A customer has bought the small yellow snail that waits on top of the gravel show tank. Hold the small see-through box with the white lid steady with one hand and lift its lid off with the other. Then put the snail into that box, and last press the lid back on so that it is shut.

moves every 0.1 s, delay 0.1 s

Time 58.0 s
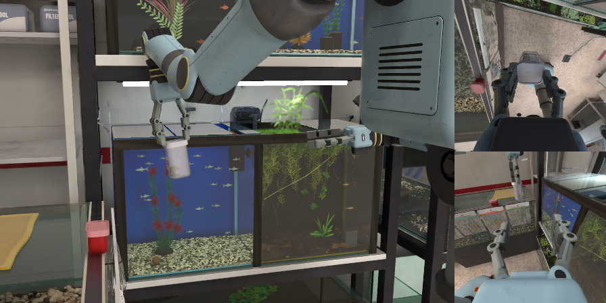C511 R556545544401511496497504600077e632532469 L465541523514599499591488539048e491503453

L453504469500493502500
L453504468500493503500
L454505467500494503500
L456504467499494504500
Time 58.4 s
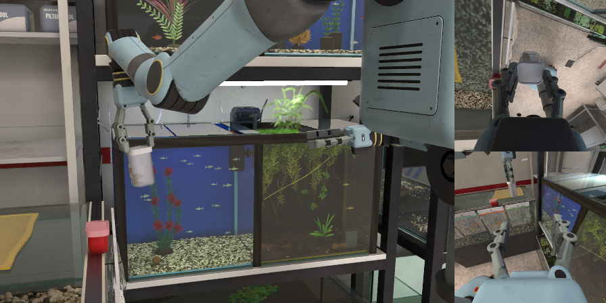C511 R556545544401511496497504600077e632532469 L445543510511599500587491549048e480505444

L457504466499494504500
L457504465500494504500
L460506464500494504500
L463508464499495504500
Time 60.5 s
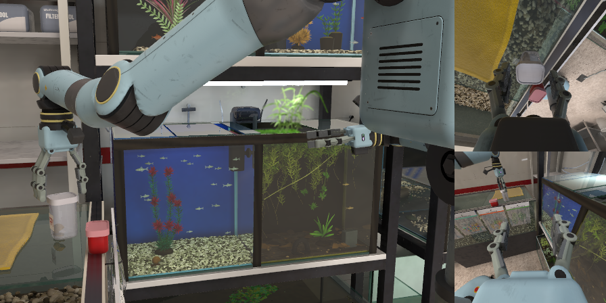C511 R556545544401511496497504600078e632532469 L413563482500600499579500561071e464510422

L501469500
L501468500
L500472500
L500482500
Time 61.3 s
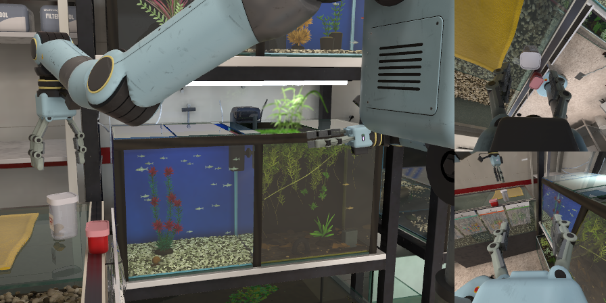C511 R556545544401511496497504600077e632532469 L413547482500600500579500561071e462507422

hold
hold
hold
hold
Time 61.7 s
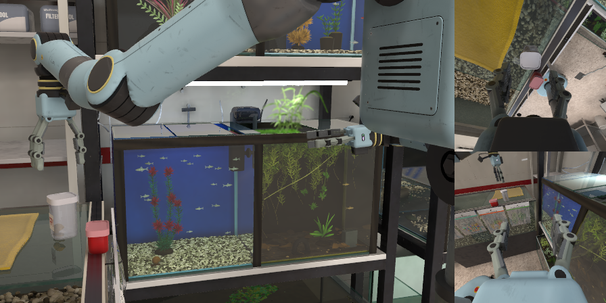C511 R556545544401511496497504600078e632532469 L413547482500600499579500561071e462507422

hold
hold
hold
hold
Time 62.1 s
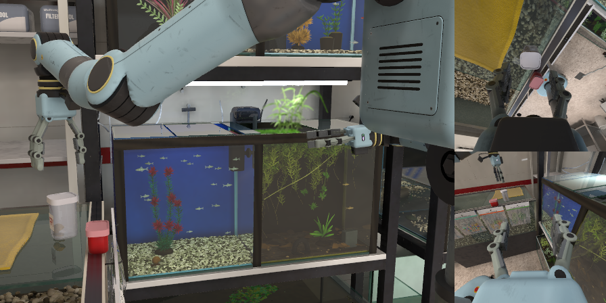C511 R556545544401511496497504600077e632532469 L413547482500600499579500561071e462507422

hold
hold
hold
hold
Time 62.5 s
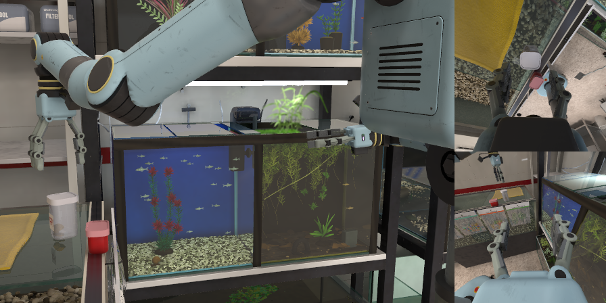C511 R556545544401511496497504600077e632532469 L413547482500600499579500561071e462507422

done
